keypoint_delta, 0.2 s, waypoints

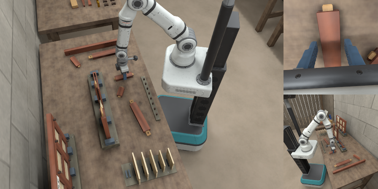R -128 1305 1060, 0 100 0, 32 0 -95, 50. Base. Camera 1334, 0 82 57, 100 0 0

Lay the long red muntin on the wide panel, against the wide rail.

R501500500507500477491500523 B500500500
